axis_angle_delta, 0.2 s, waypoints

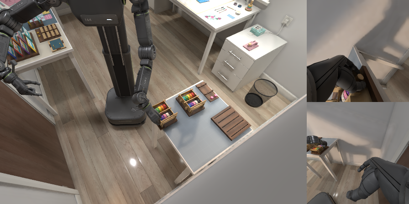R 425 -352 252, -35 53 -77, 92 35 -18, 39, tips 12 4 104, 12 74 105, 5 37 62, -8 34 56, -18 33 50. L 543 303 41, -7 40 -91, -88 -46 -14, 13, tips 13 -21 104, 13 -58 106, 6 -36 55, -8 -34 49, -18 -32 46. Base. Camera 997 252 986, -54 3 -84, 4 100 1

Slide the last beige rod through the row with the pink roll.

right position: 0.0 0.0 0.0; rotation: 0.69 -0.12 -0.71 0.5; gripper: 3.9; thumb: 0.0 0.0 0.0; index: 0.0 0.0 0.0; middle: 0.0 0.0 0.0; ring: 0.0 0.0 -0.1; little: 0.0 0.0 0.0
left position: 0.2 -0.5 1.3; rotation: -0.97 0.23 0.09 0.3; gripper: 1.4; thumb: 0.0 0.0 0.0; index: 0.0 0.1 0.0; middle: 0.0 0.0 0.0; ring: 0.0 0.0 -0.1; little: 0.1 0.0 0.0
base: 0.0 -0.1 0.0
